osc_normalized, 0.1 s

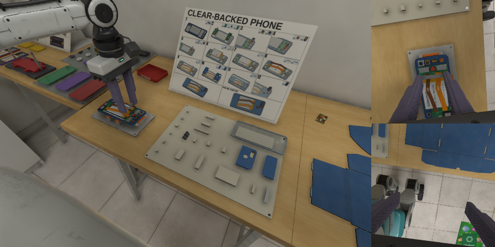R 279 -304 1199, 0 0 -100, 0 -100 0, 128. L 442 404 922, -1 -1 -100, -100 0 1, 40. Base. Head 28 46. Camera 141 38 1286, 61 33 -72, 47 -88 0

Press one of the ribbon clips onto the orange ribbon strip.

[0.000, 0.000, 0.000, 0.000, 0.000, 0.000, -1.00, 0.004, 0.008, -0.026, 0.000, 0.000, 0.000, 0.41, 0.000, 0.000, 0.000, 0.000, 0.000]
